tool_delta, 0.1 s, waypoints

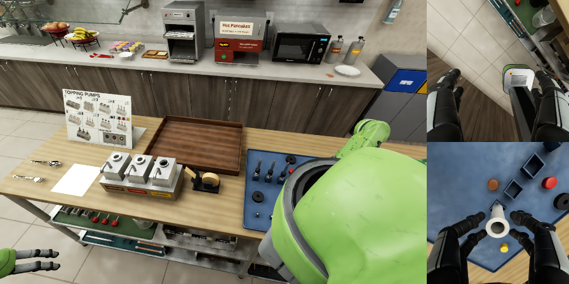R 539 678 477, 0 100 0, -50 0 87, 42, tips 19 -29 146, 18 29 147, -18 29 147, -18 -29 147. L -512 611 93, 0 100 0, 82 0 57, 126, tips 18 74 147, 18 -74 147, -18 -74 147, -18 74 147. Base. Head -35 45. Camera 801, 0 71 71, 100 0 0

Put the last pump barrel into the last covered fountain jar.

R500500500501500500488t500508500i500491500m500492500r500509500 L500499499500500500500 B500500500 E501500
